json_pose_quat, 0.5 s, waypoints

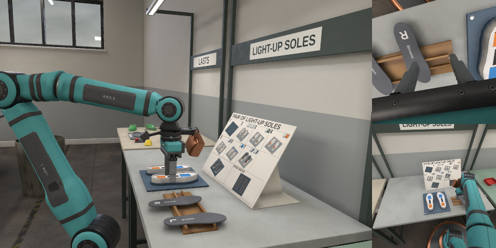R 245 -179 90, 1 1 -100, 39 92 1, 60. Camera -291 -914 398, 62 77 -15, 78 -63 2
{"arm": {"position": [0.245, -0.179, 0.090], "rotation": [0.003, 0.198, 0.980, 0.004], "gripper": 0.060}}

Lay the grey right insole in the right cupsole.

{"arm": {"position": [0.192, -0.217, 0.053], "rotation": [0.000, 0.197, 0.980, -0.001]}}
